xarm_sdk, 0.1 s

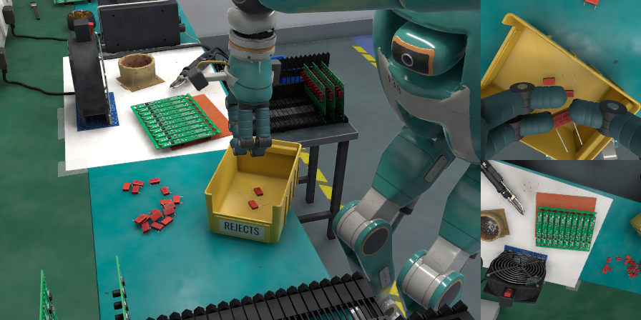R 393 -288 338, 0 0 -100, 0 100 0, 126, tips 0 -75 146, 12 74 147, -12 74 147. L 501 -13 108, 8 -4 -100, -31 -95 2, 5, tips 0 14 130, 12 -4 129, -12 -12 130. Camera 864 514 539, -46 -67 -58, -82 57 0
right.set_servo_cartesian([393.2, -287.8, 338.1, 179.9, 0.0, 179.9])
right.set_gripper_position(850)
right.move_thumb(0.0, -74.9, 145.6)
right.move_index(11.5, 73.6, 146.7)
right.move_middle(-11.5, 73.6, 146.7)
left.set_servo_cartesian([500.7, -13.2, 108.2, 179.1, -4.8, -17.8])
left.set_gripper_position(37)
left.move_thumb(0.0, 14.4, 129.7)
left.move_index(11.5, -4.1, 128.9)
left.move_middle(-11.5, -12.3, 130.2)

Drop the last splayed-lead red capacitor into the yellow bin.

right.set_servo_cartesian([393.4, -287.6, 338.1, 180.0, 0.0, 179.9])
left.set_servo_cartesian([487.2, 1.8, 74.4, 180.2, -1.7, -23.3])
left.set_gripper_position(0)
left.move_thumb(0.0, 10.1, 126.8)
left.move_index(11.5, -4.2, 128.7)
left.move_middle(-11.5, -8.0, 128.7)
